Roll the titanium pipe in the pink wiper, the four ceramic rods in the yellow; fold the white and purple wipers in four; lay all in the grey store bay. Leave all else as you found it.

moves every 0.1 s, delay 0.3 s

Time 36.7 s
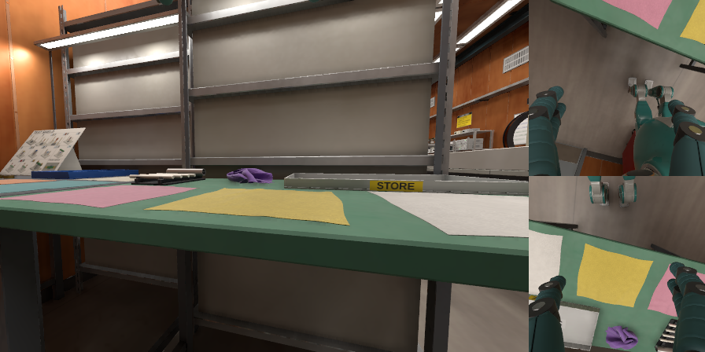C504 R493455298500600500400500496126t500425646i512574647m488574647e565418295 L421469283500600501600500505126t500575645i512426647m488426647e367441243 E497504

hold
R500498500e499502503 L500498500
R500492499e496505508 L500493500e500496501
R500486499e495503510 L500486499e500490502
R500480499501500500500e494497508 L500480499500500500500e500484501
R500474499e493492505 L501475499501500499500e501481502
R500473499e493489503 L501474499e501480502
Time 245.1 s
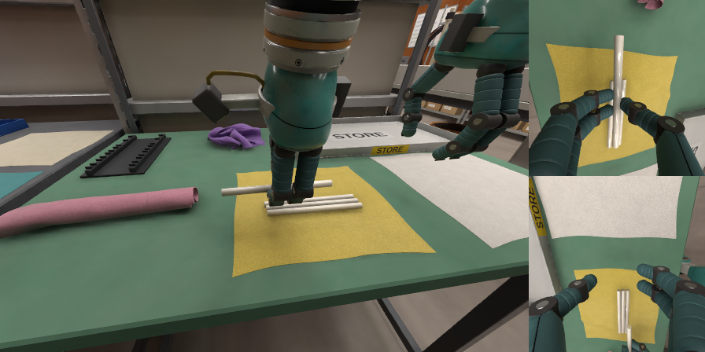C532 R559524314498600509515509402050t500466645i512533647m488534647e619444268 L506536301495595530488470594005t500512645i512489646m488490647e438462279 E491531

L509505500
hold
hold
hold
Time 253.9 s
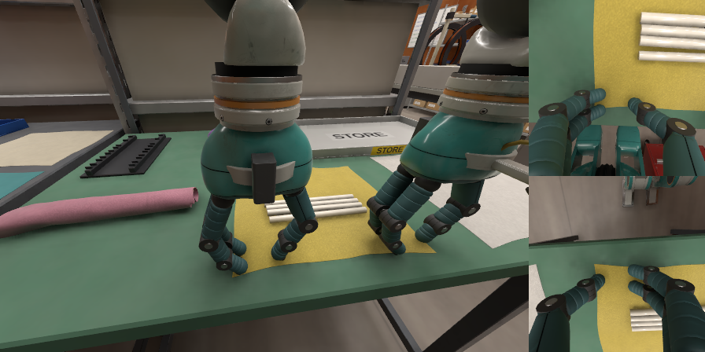C532 R545547290500600500401500487028t500476646i512522647m488522647e611453279 L498547284500600500599500513027t500523646i512478647m488478647e428466278 E491531

Lt500501500
Rt500501500
Ri500501500 Lt500502500
hold
Lm500499500
hold
Rt500504500i500497500m500496500 L500502500t500497500i500503500m500504500
R499502500t500505500i500496500m500495500 Lt500496500i500504500
R498502500i500496500 L501502500m500504500
Rt500504500i500496500m500495500 L502502501t500496500i500504500m500504500
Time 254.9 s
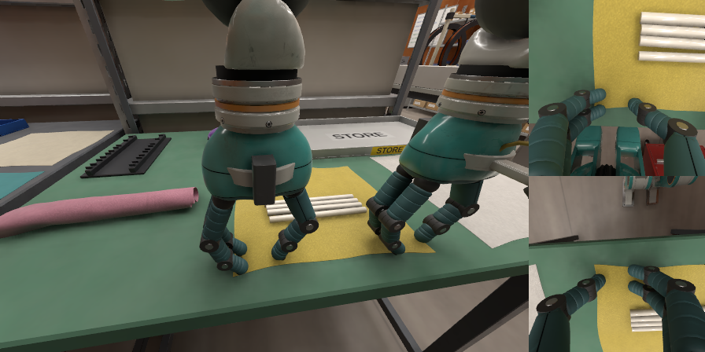C531 R545547290500600500401500487028t500477645i512522646m488522647e610454279 L498547284500600500599500513027t500523645i512478646m488478646e428466278 E491531

R499502500t500504500i500496500m500495500 L502502501t500496500i500504500m500504500
R498502500t500504500i500496500m500495500 L502501500t500496500m500504500
R498502500t500504500i500496500m500495500 L502502500t500496500i500504500m500504500
R499502500t500504500i500496500m500495500 L502502500t500496500i500504500m500504500
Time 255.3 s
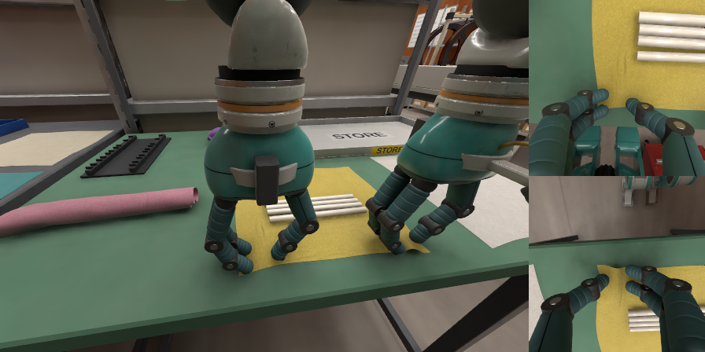C531 R545547290500600500401500487019t500482645i512518646m488518647e610454279 L498547285500600500599500513020t500519645i512482646m488483646e429466278 E491531

R499502500t500504500i500496500m500495500 L502502500t500496500m500504500
R498502500t500504501i500496501m500494500 L502502500t500496500i500504500m500504500
Rt500504500i500495500 Lt500496500i500504500m500504500
R500502500t500504500i500495500m500494500 L500502500t500496500m500504500
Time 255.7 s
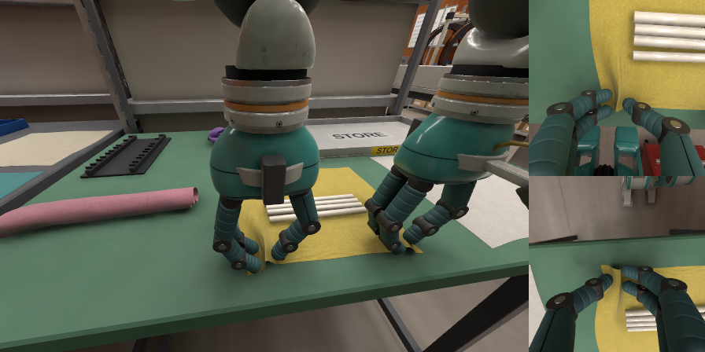C532 R543547290500600500401500487010t500487645i512514646m488514647e609454280 L499547285500600500599500513011t500515645i512487646m488487646e430466278 E491531

Rt500505500i500494500m500493500 L500502500t500496500i500504500m500504500
Rt500505500i500494500m500493499 Lt500496500i500504500m500504500
R501502500t500506500i500494500m500498499 Lt500495500i500504500m500504500
Rt500506500i500494500 Lt500501500i500504500m500504500
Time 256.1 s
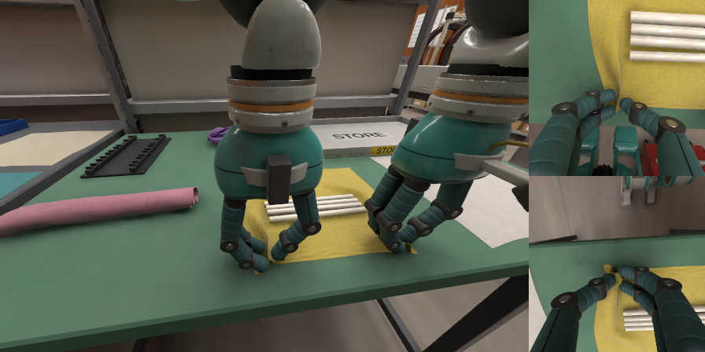C531 R543547290500600500401500487003t500490646i512510647m488510647e609454280 L500547285500600500599500513004t500512645i512491646m488492646e430466278 E491531

Rt500504498i500496498m500494498 Lt500501500i500504500m500505500
Rt500508496i500493496m500490497 Li500505500
Rt500512493i500489494m500486495 Lt500499500i500501500m500501500
Lt500493498i500503498m500503498
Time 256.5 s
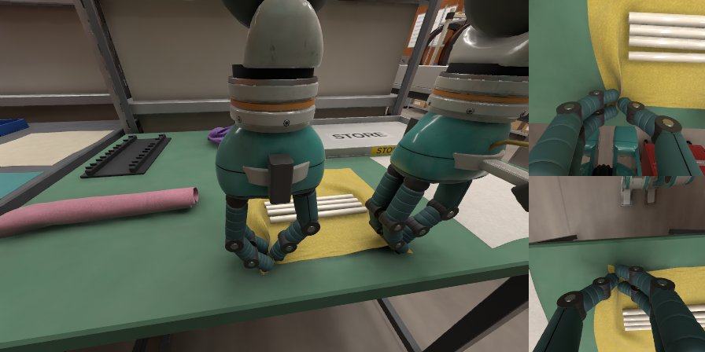C531 R543547290500600500401500487000t500495646i512506648m488508648e609454280 L500547285500600500599500513000t500510646i512494647m488495647e431466278 E491531

Lt500489496i500506497m500506497
Lt500487495i500508496m500508496
hold
hold
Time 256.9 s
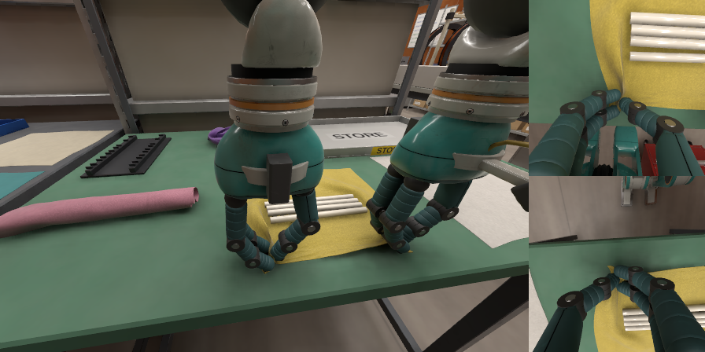C531 R543547290500600500401500487000t500495646i512504647m488506647e609454281 L500547285500600500599500513000t500510646i512497646m488497647e431466278 E491531

hold
hold
hold
hold
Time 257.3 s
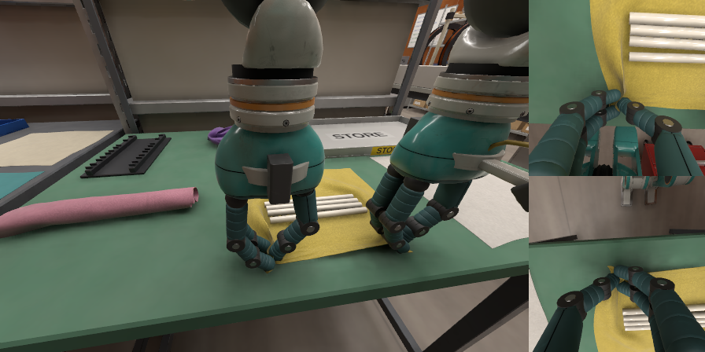C532 R543547290500600500401500487000t500495646i512504647m488506647e609454281 L500547285500600500599500513000t500509645i512497646m488497646e431466278 E491531

hold
hold
hold
R501499500499500500500 L499499501499500500500
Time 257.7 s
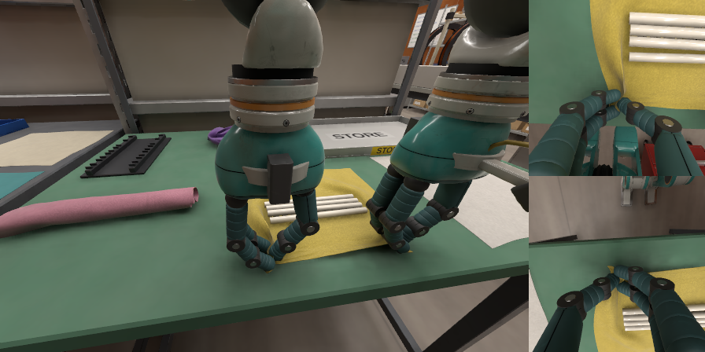C532 R543547290500600500401500487000t500495646i512504647m488506647e609454281 L500547285500600500599500513000t500509645i512497646m488497646e431466278 E491531

R501495501497500499500 L499495502498500500500
R500490504496500499500 L499490503497500500500
R499488506495500499500 L499487505495500500500
R500488509493500499500 L498487508493500499500
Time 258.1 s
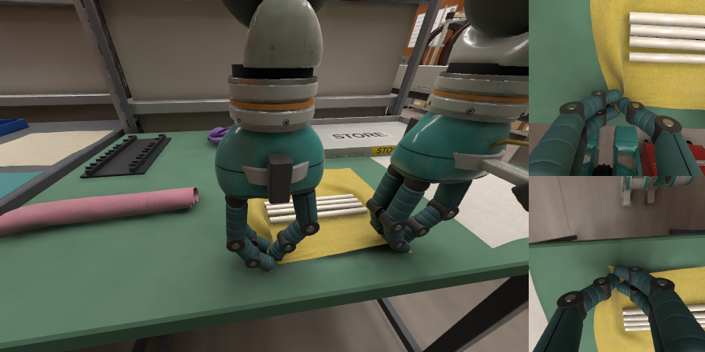C532 R543547290500600500401500487000t500495646i512504647m488506648e609454280 L500547285500600500599500513000t500509645i512497646m488497646e430466278 E491531

R500490511492500498500 L498489510491500499500
R499492512491500498500 L498492512491500499500
R498494514491500499500 L499494513491500498500
R498496515491500499500 L498496514491500498500
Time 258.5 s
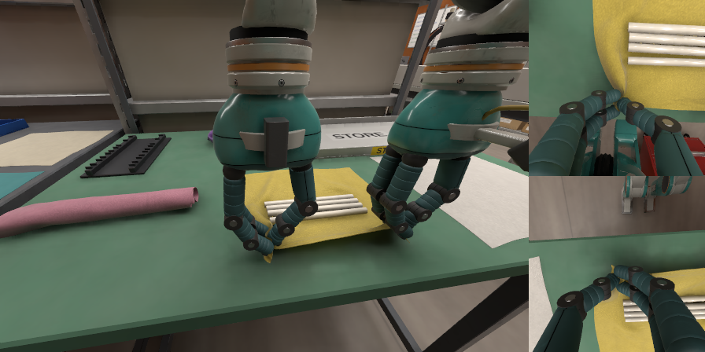C532 R543542292501600492401500487000t500495646i512504647m488506648e608452281 L500542287501600493599500513000t500509645i512497646m488497646e430465278 E491531

R498499515491500499500 L498498514491500499500
R498500515492500499500 L498500515492500499500
R499501515492500498500 L498500516492500499500
R499501515492500498500 L498500515492500498500
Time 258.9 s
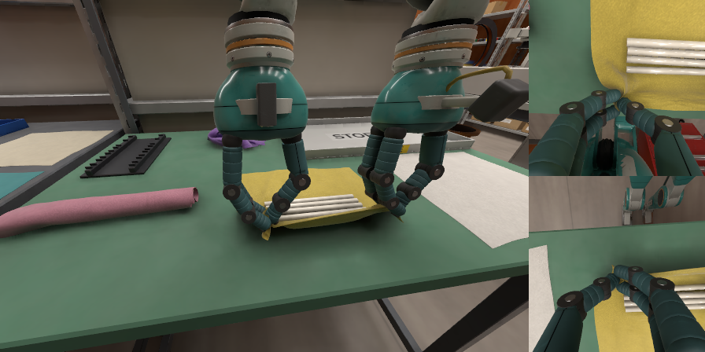C532 R542539298503598478401500487000t500495646i512504647m488506648e604452283 L499539292503598479599500513000t500509645i512497646m488497646e430467278 E491531

R498501515492500499500 L498501515492500498500
R498502515493500499500i500490496 L498502515493500499500m500508496
R499503515493500499500 L498503515493500499500
R499505515493500499500 L498504515493500499500
